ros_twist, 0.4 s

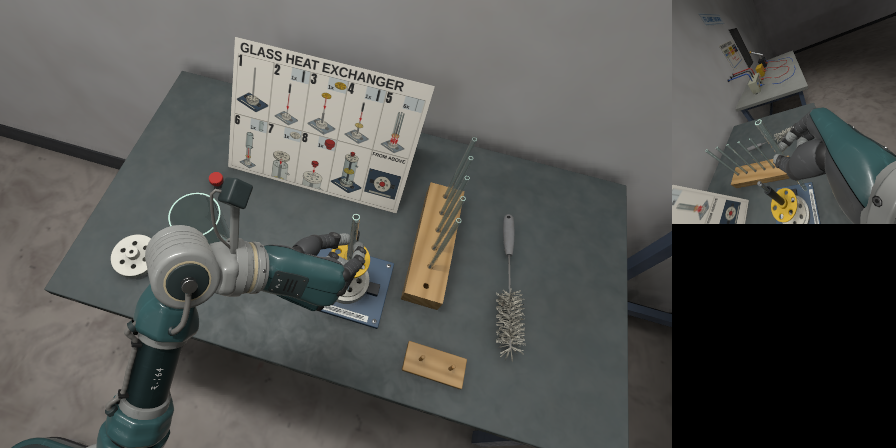R 624 -602 371, 77 -30 -56, -35 -94 1, 0, tips 15 38 124, 16 57 125, 7 45 63, -10 43 56, -22 42 51. Base. Camera 373 -633 918, 45 9 -89, 28 -96 4

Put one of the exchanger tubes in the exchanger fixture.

twist: {linear: {x: 0.008, y: -0.010, z: -0.010}, angular: {x: 0.00, y: 0.00, z: 0.00}}
gripper: {position: 0.000}
thumb: {thumb_x: 0.000, thumb_y: 0.000, thumb_z: 0.000}
index: {index_x: 0.000, index_y: 0.000, index_z: 0.000}
middle: {middle_x: 0.000, middle_y: 0.000, middle_z: 0.000}
ring: {ring_x: 0.000, ring_y: 0.000, ring_z: 0.000}
little: {little_x: 0.000, little_y: 0.000, little_z: 0.000}
cmd_vel: {linear: {x: -0.002, y: 0.003}, angular: {z: 0.000}}
